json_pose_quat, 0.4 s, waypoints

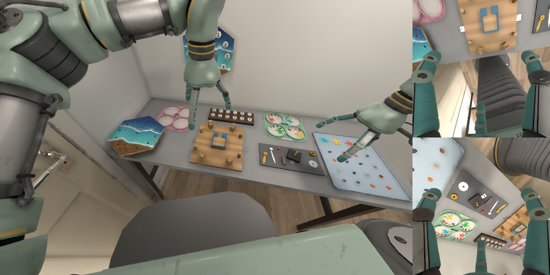R 322 -507 199, 5 19 -98, 21 96 20, 142, tips 0 -82 147, 71 41 147, -71 41 147. L 450 -56 294, 0 0 -100, 0 -100 0, 142, tips 0 82 147, 71 -41 147, -71 -41 147. Base. Camera 102 -15 562, 64 -10 -76, -15 -99 0
{"right": {"position": [0.322, -0.507, 0.199], "rotation": [0.017, 0.106, 0.989, 0.097], "gripper": 0.142, "thumb": [0.000, -0.082, 0.147], "index": [0.071, 0.041, 0.147], "middle": [-0.071, 0.041, 0.147]}, "left": {"position": [0.450, -0.056, 0.294], "rotation": [0.001, -1.000, -0.001, 0.001], "gripper": 0.142, "thumb": [0.000, 0.082, 0.147], "index": [0.071, -0.041, 0.147], "middle": [-0.071, -0.041, 0.147]}, "base": [0.000, 0.000, 0.000]}

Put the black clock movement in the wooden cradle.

{"right": {"position": [0.368, -0.479, 0.169], "rotation": [0.003, 0.009, 0.998, 0.059]}, "left": {"position": [0.449, -0.056, 0.294], "rotation": [0.000, -1.000, -0.001, 0.000]}}
